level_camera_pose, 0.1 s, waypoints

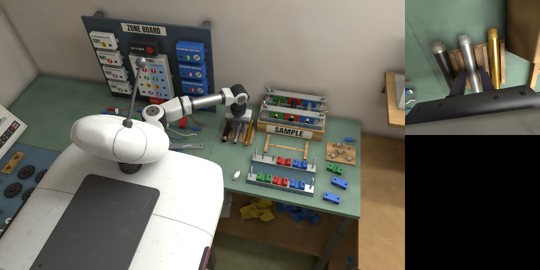R 74 1161 996, 0 100 0, 96 0 -27, 30. Base. Camera 2034, -6 76 64, 100 8 0
R519790499500600500596500473030 B500500500

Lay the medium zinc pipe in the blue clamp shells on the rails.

R519790499500600500597500474000
